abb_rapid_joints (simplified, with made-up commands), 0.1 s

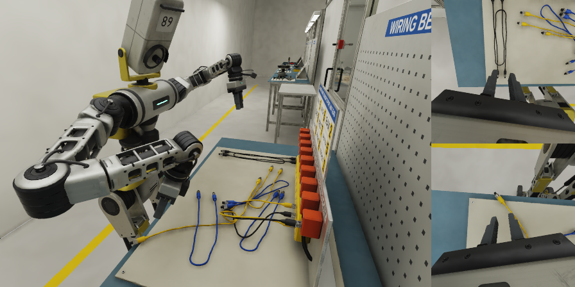R joints 59 71 -64 130 96 -112 -137, 248 -295 110, -38 -12 -92, -29 96 0, 24. L joints 148 85 -121 126 -76 99 -151, 331 340 261, 19 -4 -98, -21 -98 0, 24. Torso joints 442. Base. Camera 553 -764 530, -27 88 -38, 95 30 0
T_ROB_R: MoveAbsJ [58.8,71.1,-63.6,129.9,96.1,-111.7,-137.4], v10, fine, tool0;
T_ROB_R: g_MoveTo 23.7;
T_ROB_L: MoveAbsJ [147.5,85.5,-120.6,126.0,-75.9,99.3,-151.1], v10, fine, tool0;
T_ROB_L: g_MoveTo 24.3;
Set_torso [441.5];
Set_base [0.0,0.0,0.0];

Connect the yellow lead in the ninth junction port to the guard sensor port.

T_ROB_R: MoveAbsJ [55.1,73.4,-66.3,137.0,87.6,-111.0,-150.5], v300, fine, tool0;
Set_base [0.2,0.0,0.0];
